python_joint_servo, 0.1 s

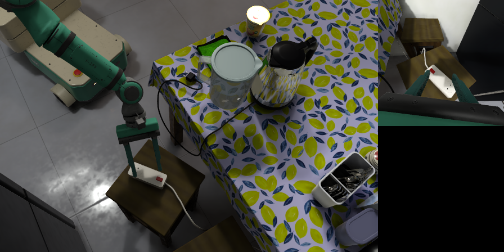R joints 53 58 -121 57 14 -40 101, 737 -317 535, 54 -40 -74, -59 -80 0, 72. Camera 1053 -529 1622, -26 35 -90, 78 63 2
arm.servo_j([0.921, 1.018, -2.104, 0.999, 0.241, -0.694, 1.758])
arm.gripper.move(0.072)

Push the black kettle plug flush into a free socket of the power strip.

arm.servo_j([0.980, 1.056, -2.120, 1.119, 0.255, -0.743, 1.729])
arm.gripper.move(0.048)
